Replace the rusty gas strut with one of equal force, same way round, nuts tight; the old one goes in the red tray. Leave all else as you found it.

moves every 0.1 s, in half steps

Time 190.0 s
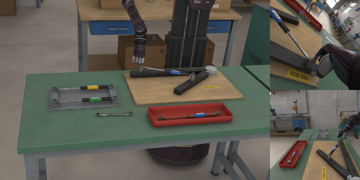C529 R521699672500600500501500400007t514523590i515549592m506537563r491534556l482533550e496610739

Rt502516493i503488492m500500497l501500498
Rt502518491i503485490r500500497
Rt502516492m500500497l501500498
Rt502517491i504483489m500500497r500500498l501500498
Rr500500498
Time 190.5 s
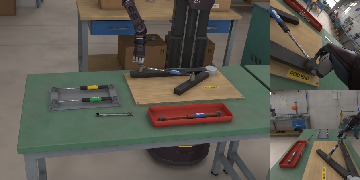C529 R521699672500600500501500400002t515528590i515549591m506537558r492534552l483533547e496610739

Rm500500497r500500498l500500498
R502500501500508500500
R501500503500548500500m500500498r500500498l500500498
R503500503500592500500m500500498r500500498
R503500503500620500500
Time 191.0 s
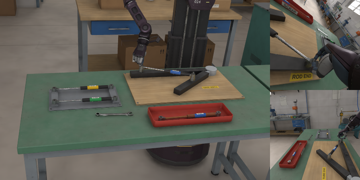C529 R521699673500600500461500408003t514528590i515549592m506537555r492533550l482533545e497612738

R503500503500626500500
R505500504500626500500i504483488m500501498r500501498l500501499e544526428
R505502504499620502500e552512418
R506500501499580502500
hold
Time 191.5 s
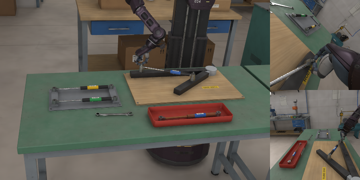C529 R521699674500600500404500471002t510528590i515548591m506538552r492534548l482534544e507616722

hold
hold
R506500496500526500500e522484466
R506500496500550500500t508517490r500501499l500501499e539470443
R507500494502566501500e549470436
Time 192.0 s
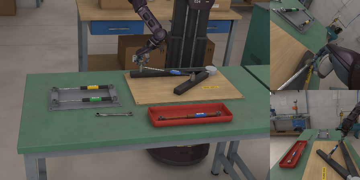C529 R521699674500600500400500492002t510528590i515548591m506538552r492535547l482534543e510613717

R507498494500562500500e542482451
R506498492499542502500e530488468
hold
Rt505512494i503485490r500501500
Ri503485491
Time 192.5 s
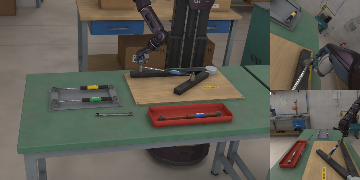C529 R521699675499600500401499517000t512536587i516544590m506538552r492536547l482535543e516611711

hold
Rt505509495i503487491m500500501l500500501
Rt504501500i501497497m500499504r500499501
Rt502490502i499509500m500497506r500498506l500499504
Rt502487504i498513501m500499508r500498507l501498506
Rt502484504i498512501
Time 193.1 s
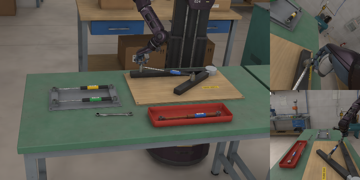C529 R521699675499600500401499517000t510532587i515551591m506536558r492534552l482533546e516611710

Rt504485505m499501504r500500503
Rt504494501i500502500l500500502
Rt502500499r500500501
hold
Rt500502499
